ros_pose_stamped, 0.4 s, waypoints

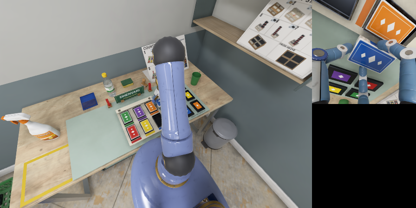R 461 -165 71, 1 0 -100, 100 0 1, 55, tips 0 -32 145, 34 16 146, -34 17 146. Base. Camera 5 117 780, 52 -28 -81, -47 -88 0
pose: {position: {x: 0.4610, y: -0.1651, z: 0.0709}, orientation: {x: 0.707, y: 0.707, z: 0.004, w: 0.003}}
gripper: {position: 0.0554}
thumb: {thumb_x: 0.0000, thumb_y: -0.0319, thumb_z: 0.1452}
index: {index_x: 0.0335, index_y: 0.0164, index_z: 0.1463}
middle: {middle_x: -0.0340, middle_y: 0.0167, middle_z: 0.1464}
base: {forward: 0.0000, left: 0.0000, turn_left: 0.000}

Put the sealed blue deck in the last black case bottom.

pose: {position: {x: 0.3776, y: -0.1175, z: 0.0721}, orientation: {x: 0.706, y: 0.708, z: 0.001, w: -0.002}}
gripper: {position: 0.0408}
thumb: {thumb_x: 0.0000, thumb_y: -0.0303, thumb_z: 0.1448}
index: {index_x: 0.0240, index_y: 0.0135, index_z: 0.1444}
middle: {middle_x: -0.0244, middle_y: 0.0137, middle_z: 0.1445}
base: {forward: 0.0002, left: -0.0003, turn_left: 0.000}
